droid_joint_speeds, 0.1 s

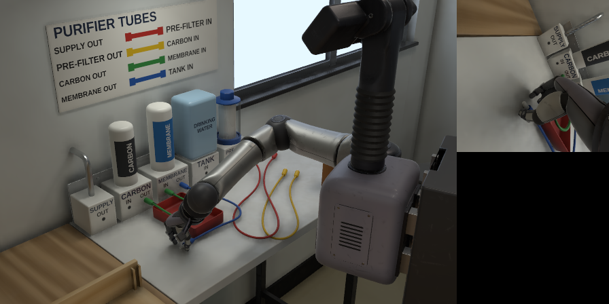R joints 89 25 76 107 -131 -89 94, 491 -10 13, -3 -17 -98, 99 -17 0, 16, tips 13 20 104, 12 61 105, 6 37 62, -9 34 55. Torso joints 746. Base. Camera -151 869 767, 45 -79 -42, -87 -49 -1

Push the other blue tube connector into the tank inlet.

[0.00, 0.00, 0.00, 0.00, 0.00, 0.00, 0.00, 0.91, 0.005, 0.058, -0.015, 0.005, -0.060, -0.014, 0.000, 0.002, -0.009, 0.000, 0.000, -0.011, 0.000, 0.000, 0.000, 0.00]
